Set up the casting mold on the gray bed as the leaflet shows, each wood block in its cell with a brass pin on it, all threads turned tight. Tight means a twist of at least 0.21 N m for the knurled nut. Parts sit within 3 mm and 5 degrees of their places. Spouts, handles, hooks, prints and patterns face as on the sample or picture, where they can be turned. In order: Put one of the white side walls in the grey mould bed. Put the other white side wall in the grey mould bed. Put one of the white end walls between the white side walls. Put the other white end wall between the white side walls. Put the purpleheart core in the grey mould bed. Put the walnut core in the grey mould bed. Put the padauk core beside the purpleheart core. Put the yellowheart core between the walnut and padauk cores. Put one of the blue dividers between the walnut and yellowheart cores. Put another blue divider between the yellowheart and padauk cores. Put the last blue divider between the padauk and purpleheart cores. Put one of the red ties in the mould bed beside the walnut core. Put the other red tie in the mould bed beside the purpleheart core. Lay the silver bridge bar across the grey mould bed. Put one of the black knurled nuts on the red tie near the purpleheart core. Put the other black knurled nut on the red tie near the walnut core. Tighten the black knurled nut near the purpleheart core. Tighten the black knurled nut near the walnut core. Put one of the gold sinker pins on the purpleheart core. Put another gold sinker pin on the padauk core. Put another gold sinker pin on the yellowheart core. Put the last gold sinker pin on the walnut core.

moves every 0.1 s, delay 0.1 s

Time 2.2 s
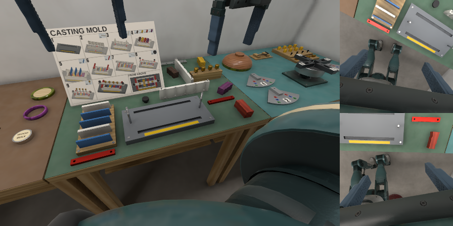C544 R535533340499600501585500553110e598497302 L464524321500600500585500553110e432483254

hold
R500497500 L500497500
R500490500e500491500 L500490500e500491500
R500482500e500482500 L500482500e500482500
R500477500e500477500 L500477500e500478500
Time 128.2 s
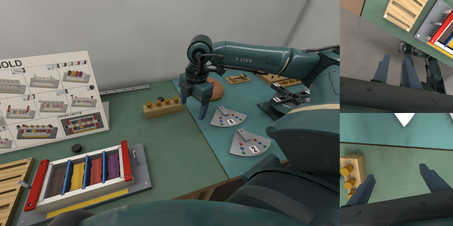C544 R520593351500600500555500417090e591542328 L394560252501600500584499554027e375527182

B501501508
B502503521
B504506536
B505508549
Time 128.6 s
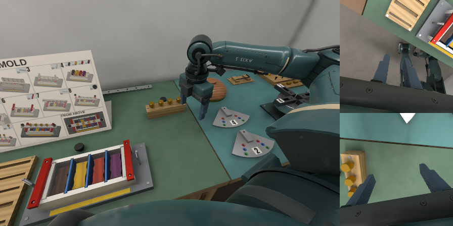C544 R520593351500600500556500417090e590542329 L394560252501600500584499554027e375527181

B506509559
B507510567
B507511572
B507511572
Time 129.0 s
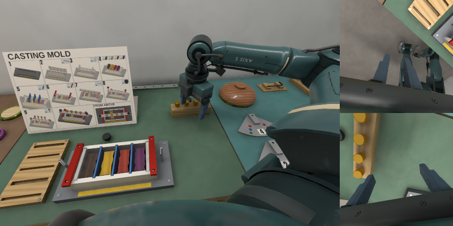C544 R520593351500600500556500417090e591542328 L394560252501600500584499554027e375527182

B507511571
B507510565
B506509557
B505507544
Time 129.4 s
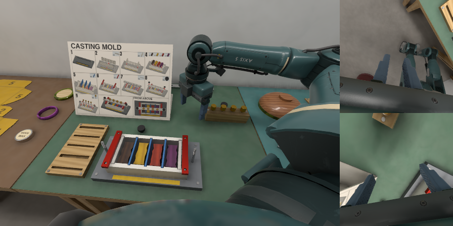C544 R520593351500600500556500417090e591542328 L394560252501600500584499554027e375527182

B503505532
B501502517
hold
hold
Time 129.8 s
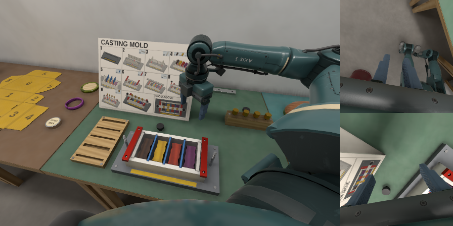C544 R520593351500600500556500417090e592542328 L394560252501600500584499554027e376527182

hold
hold
hold
hold
R505498501500503501500
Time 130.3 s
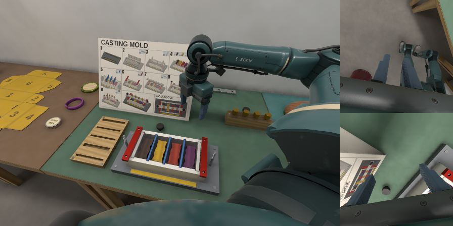C544 R520593351500600500556500417090e591542328 L394560252501600500584499554027e375527182

R511496503500506502500
R522495506499511503500
R533495509498517505500
R543496514497523506500
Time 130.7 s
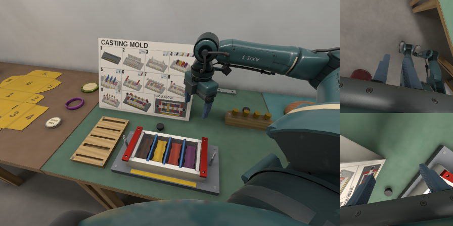C544 R524592351498600500550501414090e596542324 L394560252501600500584499554027e375527182

R548496517496526507500
R547498522495528507500
R545502527492529506500
R537508534490527504500
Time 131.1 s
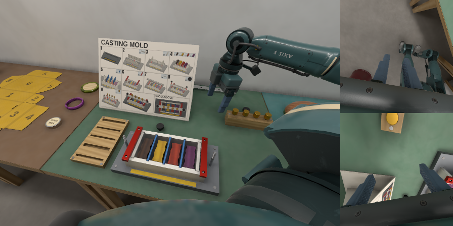C544 R545590359486599497512498401090e608540311 L394560252501600500584499554027e375527182

R527512542489524502500
R513515548492518499500
R500515552497512495500
R489514553502506491500e459505538
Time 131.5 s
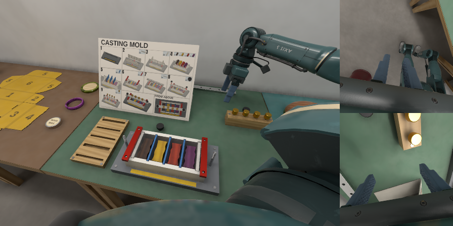C544 R557594377479597489477484404090e603541317 L394560252501600500584499554027e375527182

R482512552506501489500
R480509547508498489500
R481509539507496490500
R485506528505496493500
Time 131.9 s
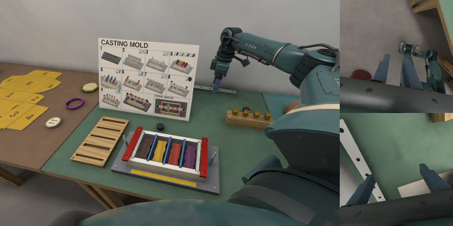C544 R553599396490599493470491405090e585544332 L394560252501600500584499554027e375527182

R489504517504497495500
R494501508
R497500503
hold
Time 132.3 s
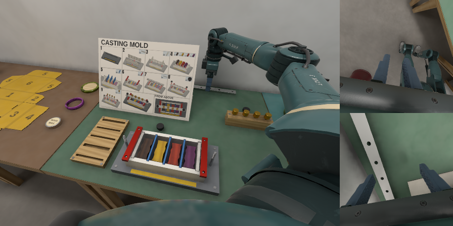C544 R548601407500600499473499404090e575544337 L394560252501600500584499554027e375527182

hold
R499505503
R499511506
R499518510
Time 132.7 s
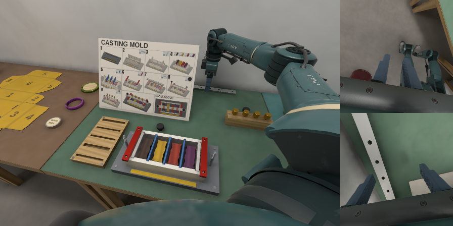C544 R548603408500600500473500404090e574545337 L394560252501600500584499554027e375527182

R499524512
R499524509
R499520505
R500516502
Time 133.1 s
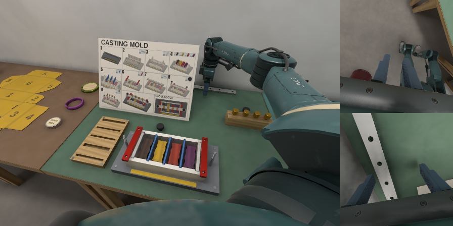C544 R547611412500600500474500404090e567548340 L394560252501600500584499554027e375527182

R500513501
R500507500
R500502500
hold
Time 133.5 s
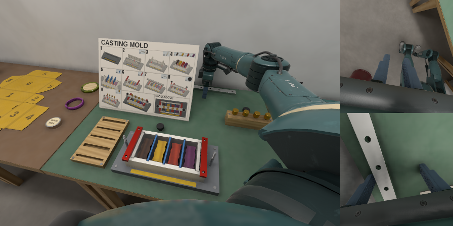C544 R547616412500600500474500404090e564551340 L394560252501600500584499554027e375527182

R500501500500499500460
R500501500500499500460
R500501499499500500460
R500501499499500500460
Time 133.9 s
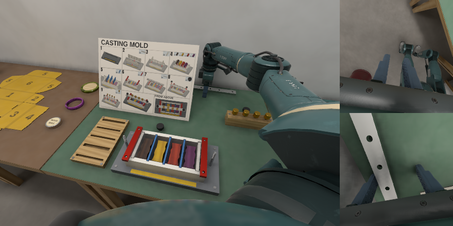C544 R547616412500600501474501403076e565551340 L394560252501600500584499554027e375527182

R500501499500500500460
R500501499500500500460
R500501499499500500460
R500501500499500500460
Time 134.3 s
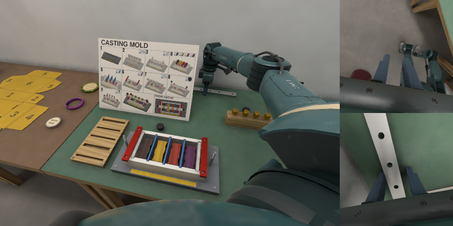C544 R547616412500600501474501403040e565551340 L394560252501600500584499554027e375527182

hold
hold
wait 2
R500494499
R501486498
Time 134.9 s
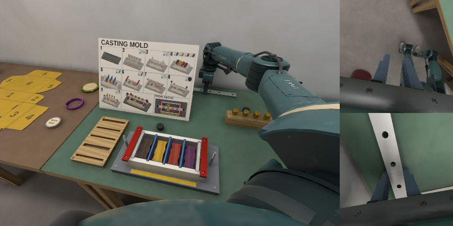C544 R548616413500600500474500403027e564551340 L394560252501600500584499554027e375527182

R506474495
R511465490
R522465482
R531470473500500500500
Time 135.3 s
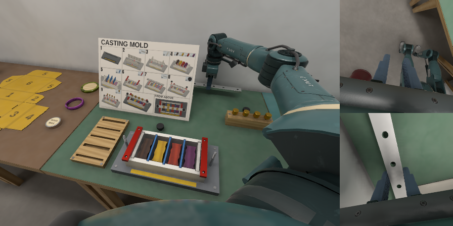C544 R550607410500600500474500403027e571547338 L394560252501600500584499554027e375527182

R536475465
R536478459500500500500
R530481454
R524482450
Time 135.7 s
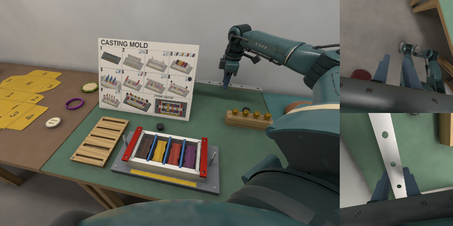C544 R566595393500600501474501403027e593542327 L394560252501600500584499554027e375527182

R516484447
R509486445
R500488443
R493489443e522498464
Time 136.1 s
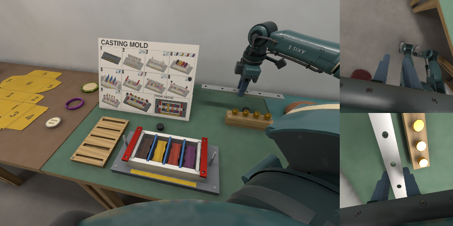C544 R571589370500600500474500403027e610540309 L394560252501600500584499554027e375527182

R485491445500499500500e516501471
R477493447e510501479
R469494451e505501489
R463496456
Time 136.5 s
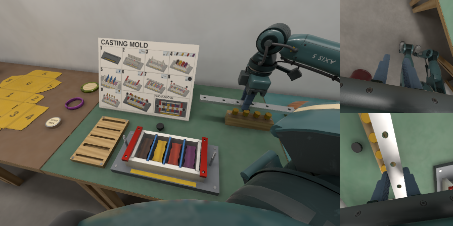C544 R565586349500600501475501403027e617539296 L394560252501600500584499554027e375526182

R456497463
R451498468
R447500473500499500500
R445501477
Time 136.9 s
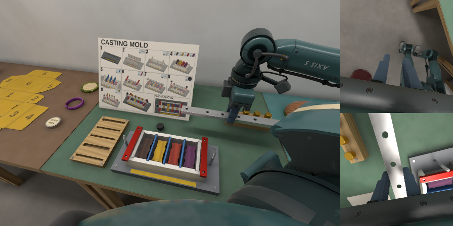C544 R544585331501600500475500403027e614539301 L394560252501600500584499554027e375526182

R444501480500499501500
R443500480e452499551 Le500500501
R443500480499498501500e445497548
R444501480e440499543
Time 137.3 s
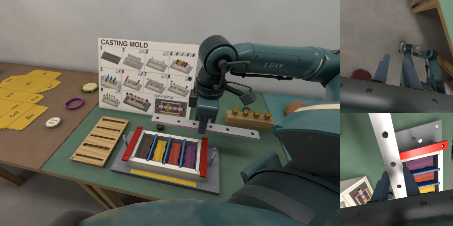C544 R524585323501600500476501403027e597540323 L394560252501600500584499554027e375527182

R449504481e441499533
R455505483e446501525
R469507489e463504515
R484509494500499501500e482504506
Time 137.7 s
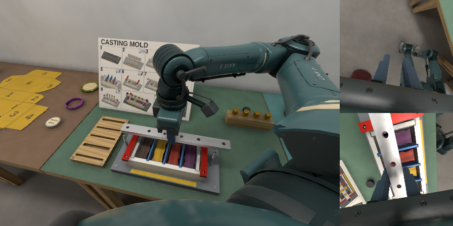C544 R500587315501600500477500403027e572539338 L394560252501600500584499554027e375527182

R495507498
hold
hold
hold
R500502500
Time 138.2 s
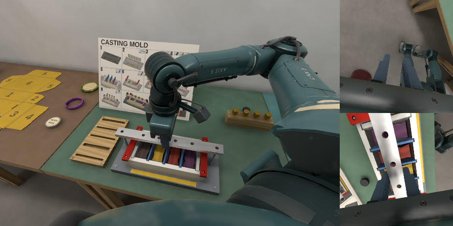C544 R498590314501600500478500402027e567540340 L394560252501600500584499554027e375527182

R500504500499500500500
R500506500
R500507500
R500507500
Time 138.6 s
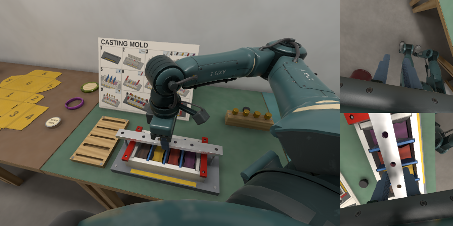C544 R498592314500600499478499402027e568541340 L394560252501600500584499554027e375527182

R500505500
R500502500
hold
hold
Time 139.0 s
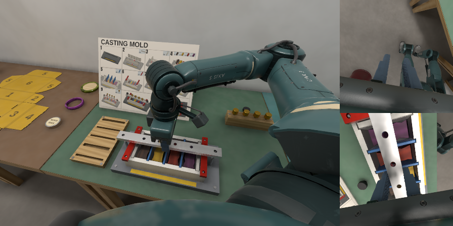C544 R498594314501600499478499402027e568543340 L394560252501600500584499554027e375527182

R500503500
R500507500
R500508500
R500506500501500500500
hold
